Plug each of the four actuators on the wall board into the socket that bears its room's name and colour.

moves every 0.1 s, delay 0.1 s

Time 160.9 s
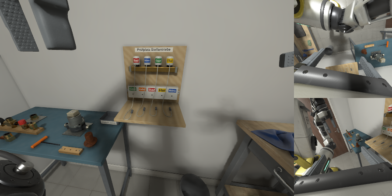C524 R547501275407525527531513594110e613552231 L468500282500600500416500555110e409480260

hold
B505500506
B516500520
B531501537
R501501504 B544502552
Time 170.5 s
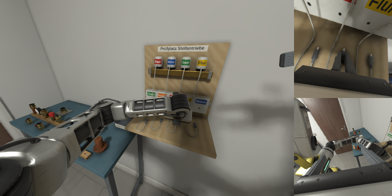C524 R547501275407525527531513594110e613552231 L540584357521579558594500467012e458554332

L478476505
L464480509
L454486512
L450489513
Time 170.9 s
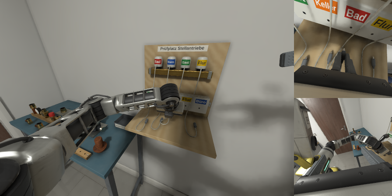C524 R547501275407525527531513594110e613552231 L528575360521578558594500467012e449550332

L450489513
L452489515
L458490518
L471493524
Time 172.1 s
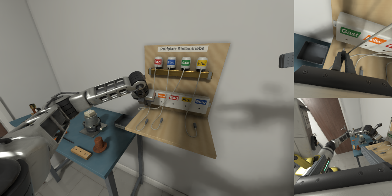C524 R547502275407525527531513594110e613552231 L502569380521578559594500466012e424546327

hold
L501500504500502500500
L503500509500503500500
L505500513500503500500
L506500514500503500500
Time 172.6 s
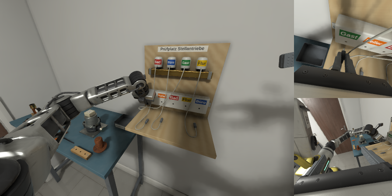C524 R547501275407525527531513594110e613552231 L503569382523578558593500464012e425546327

L505499512500503500500
L504499510
L503500509
L503501508
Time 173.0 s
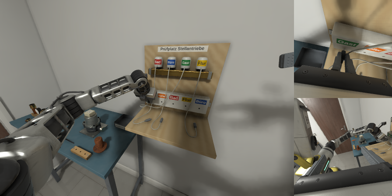C524 R547501275407525527531513594110e613552231 L505569387524579557592500461012e428547328

L503500509
L504500511
L505500513
L505500514
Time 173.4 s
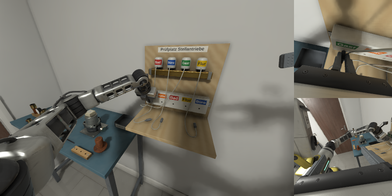C524 R547501275407525527531513594110e613552232 L506569389524580556592500461012e430547330

L504500511
hold
hold
L503500507
L501500504
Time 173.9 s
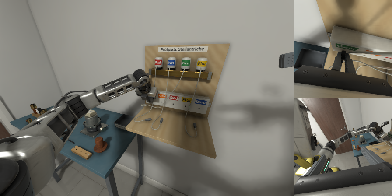C524 R547501275407525527531513594110e613552232 L506569390524580555592500461012e431547330

L500500501
L500500499
L500500499
hold
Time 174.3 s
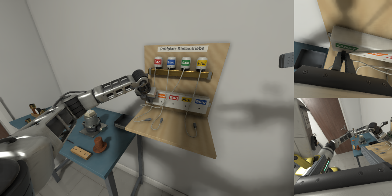C524 R547502275407525527531513594110e613552231 L505569389524579557592500461012e430547329

hold
L500500499500500500511
hold
hold
L499500500
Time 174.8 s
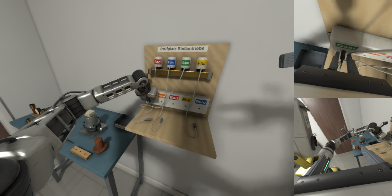C524 R547502275407525527531513594110e613552231 L506569389524578557592500461023e429547329

hold
hold
hold
L498497494
L495494487
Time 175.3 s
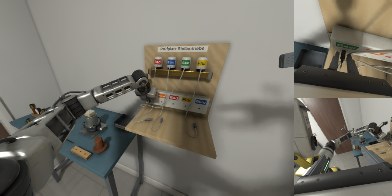C524 R547502275407525527531513594110e613552231 L505569389524578557592500461023e429547329

L490489475
L485487464
L484488457
L485491456
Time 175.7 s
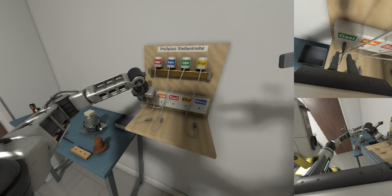C524 R547502275407525527531513594110e613552231 L501565379524578557592500461023e423545326

L487496461500502500500
L490499469500505500500
L493503480499509500500
L497506490499513500500
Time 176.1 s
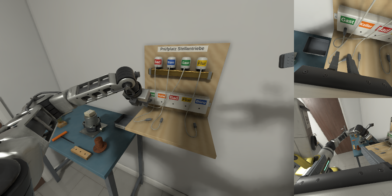C524 R547502275407525527531513594110e613552231 L496563362526578557591500458023e414544321

L500509497499516500500
L501511501500518501500
L501511502500519500500
L501511502500519500500
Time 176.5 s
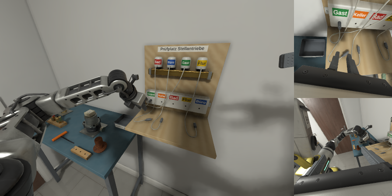C524 R547502275407525527531513594110e613552231 L495566360538578549579500439023e407543317

L500511502500519500500
L501511502500519500500
L500511501500519500500
L500511501500519500500
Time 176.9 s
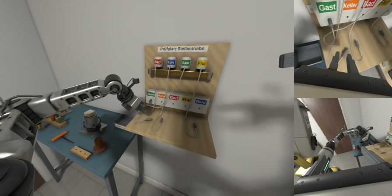C524 R547502275407525527531513594110e613552231 L495571361550578536559500419023e403543313

L500510501500517500500
L500509501500515501500
L500507501500511501500
L500504500500508500500
